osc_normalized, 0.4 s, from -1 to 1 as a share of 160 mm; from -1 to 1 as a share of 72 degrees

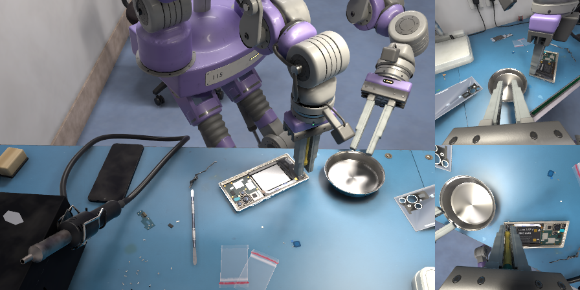R 455 -231 795, 0 0 -100, -33 -94 0, 11. L 512 -136 826, 26 -80 -54, -95 -30 0, 18. Camera 764 -653 1365, -58 42 -70, 64 77 -7

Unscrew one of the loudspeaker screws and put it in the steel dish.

[-0.002, 0.002, 0.031, 0.001, 0.001, -0.029, 1.00, 0.000, 0.000, 0.000, 0.000, 0.000, 0.000, 0.54]
